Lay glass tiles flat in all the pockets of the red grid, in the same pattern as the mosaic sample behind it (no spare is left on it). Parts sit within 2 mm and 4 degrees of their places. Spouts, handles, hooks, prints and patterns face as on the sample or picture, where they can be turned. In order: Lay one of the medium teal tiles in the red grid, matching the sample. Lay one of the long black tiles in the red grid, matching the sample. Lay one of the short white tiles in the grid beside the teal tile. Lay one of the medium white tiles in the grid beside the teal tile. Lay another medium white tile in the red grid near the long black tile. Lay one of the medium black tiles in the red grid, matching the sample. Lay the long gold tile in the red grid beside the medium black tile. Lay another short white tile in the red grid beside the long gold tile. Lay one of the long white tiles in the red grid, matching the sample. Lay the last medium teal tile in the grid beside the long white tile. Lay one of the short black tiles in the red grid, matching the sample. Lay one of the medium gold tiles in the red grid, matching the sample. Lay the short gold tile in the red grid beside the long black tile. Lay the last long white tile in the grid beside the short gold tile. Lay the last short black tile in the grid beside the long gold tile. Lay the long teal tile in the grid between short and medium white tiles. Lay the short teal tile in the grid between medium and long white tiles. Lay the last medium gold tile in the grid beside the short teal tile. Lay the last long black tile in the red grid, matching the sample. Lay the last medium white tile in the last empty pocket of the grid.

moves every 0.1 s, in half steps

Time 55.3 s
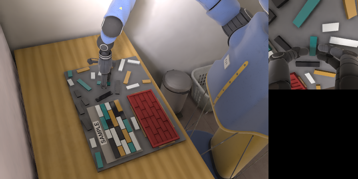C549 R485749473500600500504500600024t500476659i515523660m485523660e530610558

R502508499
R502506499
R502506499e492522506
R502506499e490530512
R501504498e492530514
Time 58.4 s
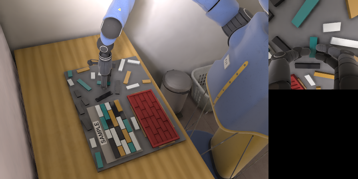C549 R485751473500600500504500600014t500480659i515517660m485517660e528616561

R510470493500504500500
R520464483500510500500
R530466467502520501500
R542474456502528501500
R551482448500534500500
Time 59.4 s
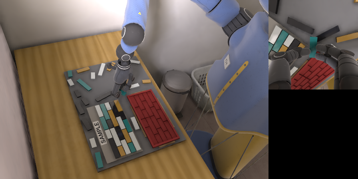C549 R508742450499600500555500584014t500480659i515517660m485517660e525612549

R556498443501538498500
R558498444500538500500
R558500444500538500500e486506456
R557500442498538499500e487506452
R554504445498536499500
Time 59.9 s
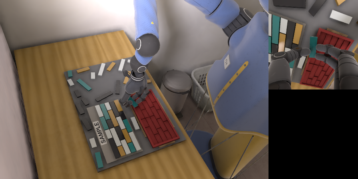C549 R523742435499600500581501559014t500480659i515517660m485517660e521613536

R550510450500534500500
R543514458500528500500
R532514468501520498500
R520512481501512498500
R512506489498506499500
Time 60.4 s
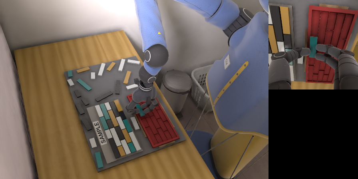C549 R531746427500600500591500541014t500480659i515517660m485517660e518617525

hold
hold
R501498498500500500500
hold
hold
hold
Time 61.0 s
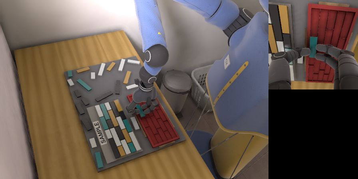C549 R531746426500600500591500541014t500480659i515517660m485517660e517618525

hold
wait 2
R503504497502502501500
R503510497
R501512496500502500500
R501510498
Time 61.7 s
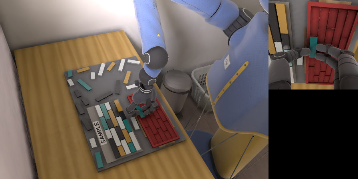C549 R531749426500600500592500539014t500480659i515517660m485517660e517619524

R502508499
R502504499
hold
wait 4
Rt500502498i500498499m500498499
Rt500499500i500499500m500499500
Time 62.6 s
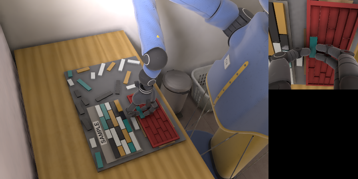C549 R531750426500600500592500539014t500480659i515517660m485517660e516621524

Rt500498500i500502500m500502500
Rt500498500
Rt500499500i500503500m500503500
hold
R502494499t500498500i500504500m500504500
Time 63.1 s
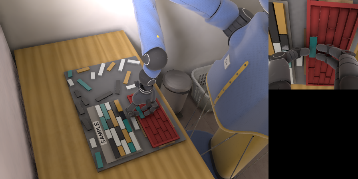C549 R531750426500600500592500539018t500478659i515519660m485519660e516621524

R502486499
R499476504500502500500t500498500
R490468514500504500500e512480524
R478470531500510500500e514482544
R466480551500514500500e513494562
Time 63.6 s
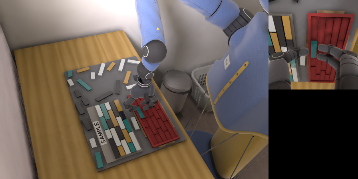C549 R528744431500600500594500534023t500476659i515522660m485522660e519616529

R454490566500518500500e514502575
R447494574500522500500
R446498578502522501500
R445502580502522501500
R446506578502522501500
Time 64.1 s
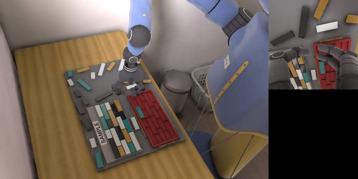C549 R513743453501600500599500515023t500476659i515522660m485522660e523618551

R448508572501522502500e518516566
R457512562501518502500e516514553
R467514549502514501500e510516543
R476512533502510501500e506514531
R486508519502506501500e502510515
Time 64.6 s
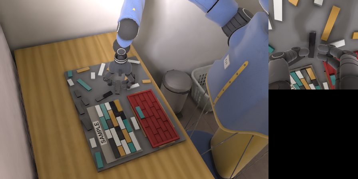C549 R503747467500600500600500501023t500476659i515522660m485522660e527622564

R496504507
R500500500
R501498498499500502500
hold
hold
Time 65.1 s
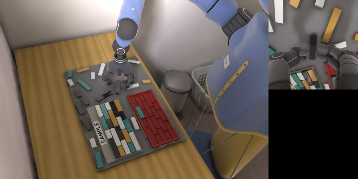C549 R502748468500600500600500501023t500476659i515522660m485522660e527623566

hold
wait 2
R503506497
R503514497
R501514496
R501510496500502500500t500505500i500495500m500495500
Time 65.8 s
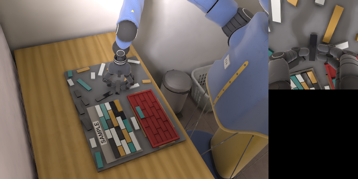C549 R502750467500600500600500501023t500476659i515522660m485522660e526624565

R502506499t500506500
R502502499i500495500m500495500
Rt500504500i500494500m500494500
Rt500499499i500499499m500499499
Rt500501498i500498498m500498498
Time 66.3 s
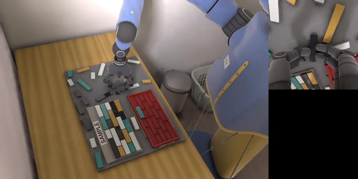C549 R502751467500600500600500500014t500481660i515517661m485517661e526625565

R501500498t500503497i500498498m500498498
hold
Rt500505498i500497499m500497499
R502494499
R502486499
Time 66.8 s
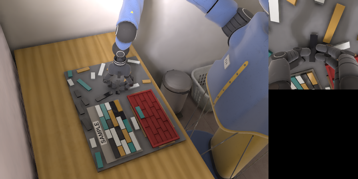C549 R502751467500600500600500500014t500481659i515517660m485517660e526625565

R507476492500498500500
R512466481500496500500
R523466463502494501500e498476472
R535470446502492501500e491476458
R542478429500488500500e485484446
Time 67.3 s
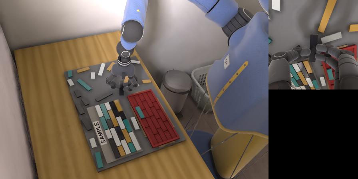C549 R507744460499600500600501504014t500481659i515517660m485517660e525620559

R546484420500486500500e482488434
R551490417501486498500e479494427
R554494416501486498500e480496425
R552496413500486500500e480496425
R552498415500486500500e481502422
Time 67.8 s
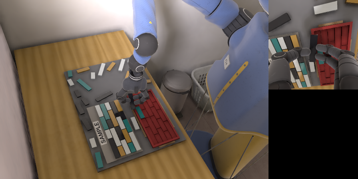C549 R520742438500600501598500517014t500481659i515517660m485517660e520616538

R552496415498486499500e486502421
R552498415498486499500e490498420
R552498415500486500500
R552502415500486500500
R549506416498486499500
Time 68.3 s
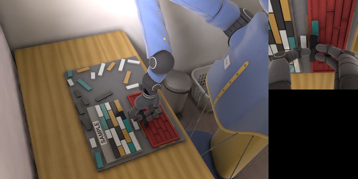C549 R535743412500600501595500532014t500481659i515517660m485517660e518615513

R546510420498486499500
R540512433500488500500
R534514447500492500500e500510442
R526514462498494499500
R515510477
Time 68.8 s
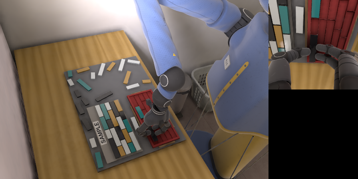C549 R544747397500600500592500540014t500481659i515517660m485517660e518618494

R507504490
hold
hold
R502498499
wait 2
R503502497
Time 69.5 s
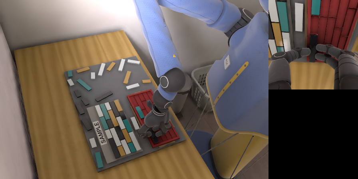C549 R544747397500600500592500540014t500481659i515517660m485517660e517619493

R504508495
R501510496
R501508498
R502506499
R502504499
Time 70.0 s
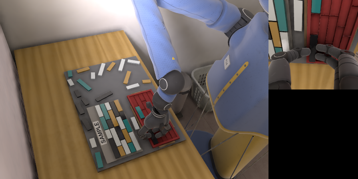C549 R544750396500600500592500540014t500481659i515517660m485517660e517621492

hold
hold
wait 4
Rt500502498i500498499m500498499
Rt500499500i500499500m500499500
Rt500498500i500502500m500502500
